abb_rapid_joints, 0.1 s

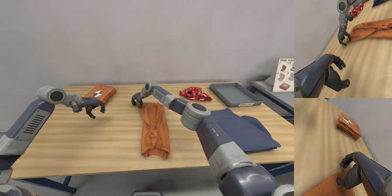R joints -7 79 -78 23 95 -52 -35, 675 74 836, -1 0 -100, 55 84 0, 37, tips 15 21 125, 24 72 125, 6 73 125, -10 40 66, -22 40 59. L joints 68 69 -66 97 79 -79 -14, 499 288 943, 0 0 -100, -81 58 0, 39, tips 15 -20 125, 23 -74 125, 6 -74 125, -10 -40 66, -22 -39 60. Torso joints 515. Base. Head 0 40. Camera 119 2 1385, 76 0 -65, 0 -100 0
T_ROB_R: MoveAbsJ [-6.8,78.6,-78.4,23.2,95.3,-52.1,-35.1], vmax, fine, tool0;
T_ROB_R: g_MoveTo 37.0;
T_ROB_R: Set_thumb [15.1,20.6,124.5];
T_ROB_R: Set_index [24.0,72.5,125.3];
T_ROB_R: Set_middle [6.3,72.9,125.4];
T_ROB_R: Set_ring [-9.9,40.2,66.1];
T_ROB_R: Set_little [-21.8,39.5,59.3];
T_ROB_L: MoveAbsJ [68.3,68.5,-65.8,97.4,79.0,-79.2,-14.4], vmax, fine, tool0;
T_ROB_L: g_MoveTo 39.5;
T_ROB_L: Set_thumb [15.3,-19.8,124.8];
T_ROB_L: Set_index [23.5,-74.3,125.2];
T_ROB_L: Set_middle [6.1,-74.3,125.5];
T_ROB_L: Set_ring [-9.8,-40.4,66.2];
T_ROB_L: Set_little [-21.7,-39.0,60.0];
Set_torso [514.6];
Set_base [0.0,0.0,0.0];
Set_head [-0.1,40.1];

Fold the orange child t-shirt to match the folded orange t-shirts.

T_ROB_R: MoveAbsJ [-6.0,78.4,-78.7,24.6,95.0,-52.0,-34.4], vmax, fine, tool0;
T_ROB_R: g_MoveTo 26.7;
T_ROB_R: Set_thumb [15.1,26.6,124.5];
T_ROB_R: Set_index [24.0,67.5,125.3];
T_ROB_R: Set_middle [6.3,67.9,125.5];
T_ROB_R: Set_ring [-9.9,40.2,66.3];
T_ROB_R: Set_little [-21.6,39.5,59.3];
T_ROB_L: g_MoveTo 39.9;
T_ROB_L: Set_thumb [15.5,-19.5,124.8];
T_ROB_L: Set_index [23.4,-74.3,125.6];
T_ROB_L: Set_middle [6.1,-74.5,125.5];
T_ROB_L: Set_ring [-9.9,-40.5,65.7];
T_ROB_L: Set_little [-21.4,-39.7,59.4];
Set_base [0.0,-0.1,0.0];
